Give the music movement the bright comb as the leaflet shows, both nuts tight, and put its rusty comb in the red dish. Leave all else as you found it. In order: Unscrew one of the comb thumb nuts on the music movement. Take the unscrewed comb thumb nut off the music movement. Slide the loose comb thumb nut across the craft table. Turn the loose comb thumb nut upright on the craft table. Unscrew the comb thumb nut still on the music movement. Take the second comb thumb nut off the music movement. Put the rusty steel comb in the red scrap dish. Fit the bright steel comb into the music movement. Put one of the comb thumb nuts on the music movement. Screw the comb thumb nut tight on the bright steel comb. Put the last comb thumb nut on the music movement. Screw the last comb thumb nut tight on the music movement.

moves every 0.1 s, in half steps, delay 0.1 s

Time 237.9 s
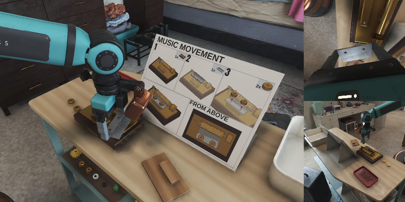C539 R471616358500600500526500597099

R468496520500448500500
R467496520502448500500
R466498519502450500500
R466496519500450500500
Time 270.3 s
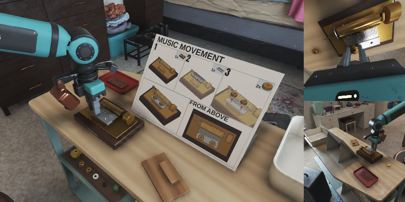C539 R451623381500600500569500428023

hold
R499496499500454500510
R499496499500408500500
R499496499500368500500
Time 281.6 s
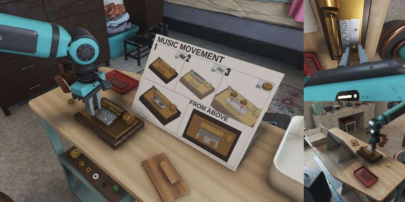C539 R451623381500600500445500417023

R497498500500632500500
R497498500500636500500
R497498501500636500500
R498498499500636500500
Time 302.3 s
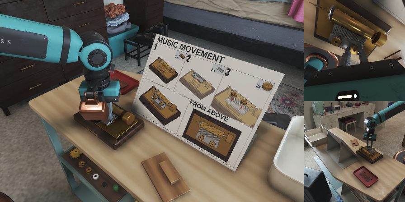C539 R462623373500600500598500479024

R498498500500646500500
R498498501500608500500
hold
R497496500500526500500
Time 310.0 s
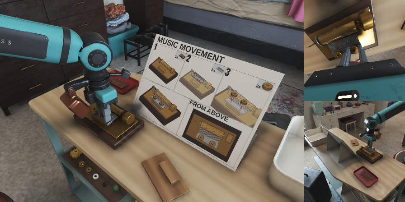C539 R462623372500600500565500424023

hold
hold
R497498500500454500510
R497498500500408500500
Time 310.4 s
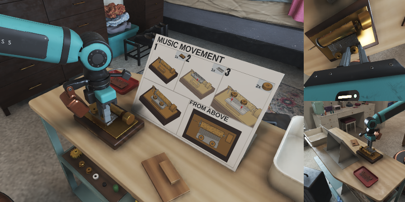C539 R462623372500600500562500422023

R497496500500368500500
R497496500500352500500
R497496499500348500500
R498498501500346500500
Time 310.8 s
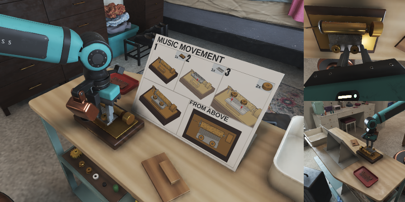C539 R461623373500600500598500478033

R498498500500346500500
R498498500500346500500
R498498499501346498500
R498496499501346498500
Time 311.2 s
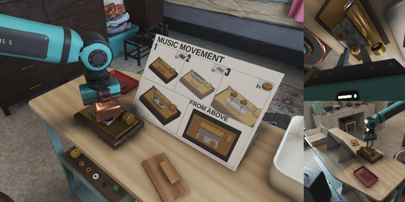C539 R462623373500600500587500549033

R498496499501346498500
R497496500500346500500
R497498499500348500500
R498498500500348500500
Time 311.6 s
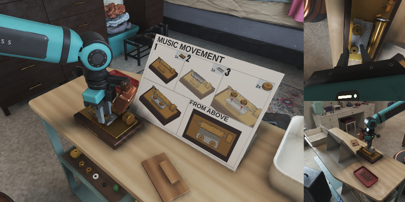C539 R462623373500600500522500597033

R498498500500346500500
R498498500502346500500
R498498499500346500500
R498498499500346500500
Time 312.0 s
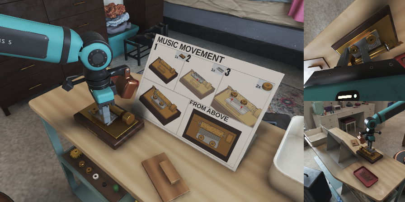C539 R461623373500600500443500582033

R499496499501346499500
R497496499502346499500
R497496499500346500500
R498498500500346500500
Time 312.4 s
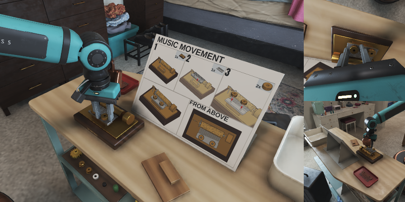C539 R461623373500600500401500513033

R500498500500346500500
R500498500500346500500
R498498499500346500500
R497498500500346500500
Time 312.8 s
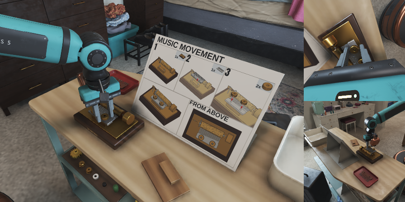C539 R462623373500600500424500435033

R497498500500348500500
R498498501500354500500
R498498500500394500500
R498498500500438500500
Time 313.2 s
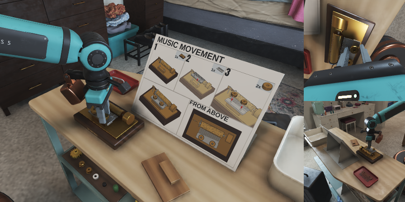C539 R461623373500600501496501400033

hold
hold
hold
R498496500498500500467
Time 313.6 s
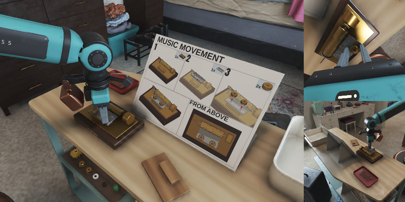C539 R461623373500600501523501403033

hold
hold
R498498500
hold
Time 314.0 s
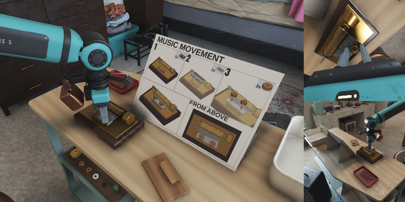C539 R461623373500600500523500403027

hold
R498498500500508498500
R498498500500546498500
R498498500500590500500
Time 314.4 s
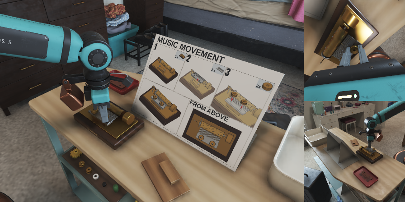C539 R462623372500600500521500402024

R498498500502628500500
R498498500502644500500
R498498500500652500500
R498498501500652500500
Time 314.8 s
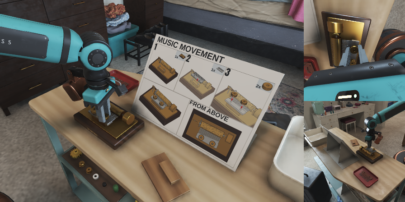C539 R462623373500600500458500409024

R498498501500654500500
R497498500500654500500
R497498500500654500500
R498498499500654500500
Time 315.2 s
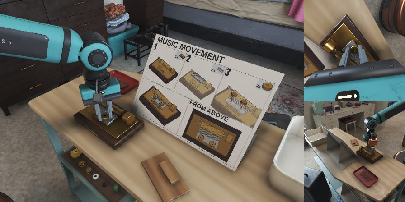C539 R462623373500600500404500470024

R498498500500654500500
R498498500500654500500
R498498500500654500500
R497498499500654500500
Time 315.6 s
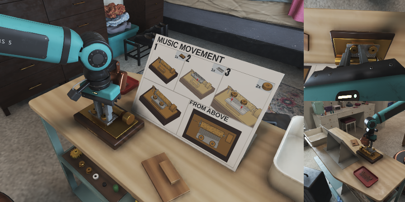C539 R462623373500600500414500551024

R497498500500654500500
R497498500500654500500
R497498501500654500500
R496498501500654500500
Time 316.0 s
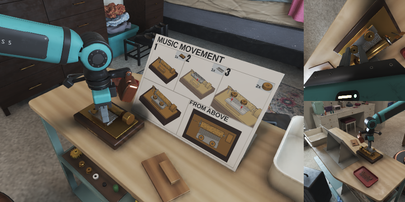C539 R462623373500600500480500598024

R496498500500654500500
R496498500500654500500
R496498501500654500500
R496498500500654500500
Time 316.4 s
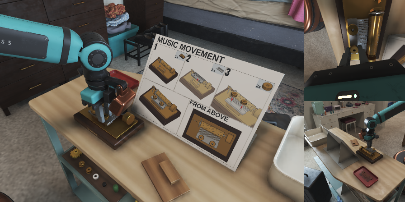C539 R462623372500600500559500580024

R497498500500654500500
R497498500500654500500
R497498501500654500500
R498498502500654500500
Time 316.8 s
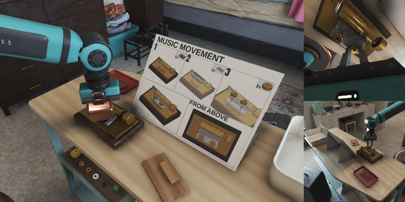C539 R462623372500600500600500510024

R498498502500654500500
R498498500500646500500
R498498501500608500500
hold
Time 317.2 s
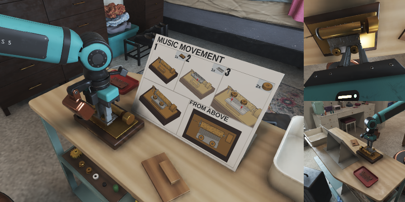C539 R462623372500600500571500429024

hold
hold
hold
hold
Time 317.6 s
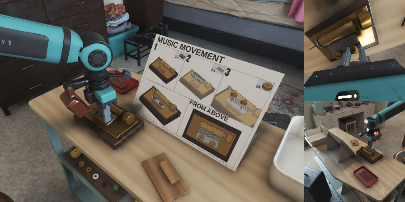C539 R462623372500600500562500422024

R497498500500456500510
R497498500500412500500
R497498500500374500500
R497498500501358499500
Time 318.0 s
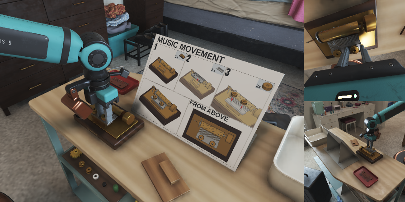C539 R461624373500600500580500440034

R497498499502354499500
R498498501500354500500
R498496500500354500500
R498496500500354500500
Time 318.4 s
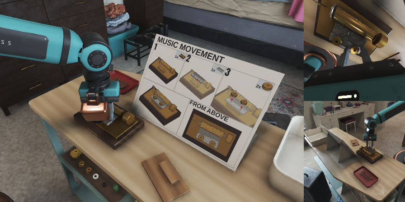C539 R461624373500600500597500524034

R498496500500352498500
R498498499501352498500
R498498499501352498500
R499498499500354500500
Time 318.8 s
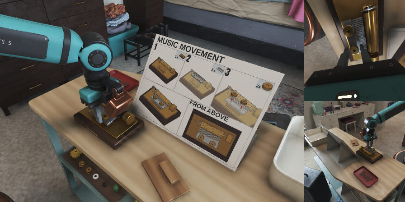C539 R461623373500600500550500587034

R497498499500354500500
R498498501499354498500
R498498500502352498500
R498496500502352498500
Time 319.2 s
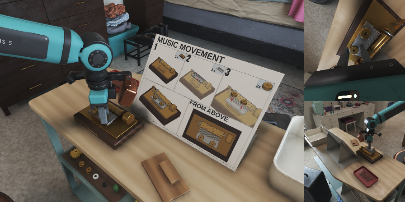C539 R461624373500600500483500599034

R498496499500352500500
R498496499500354500500
R498498499500354500500
R499498498500354500500
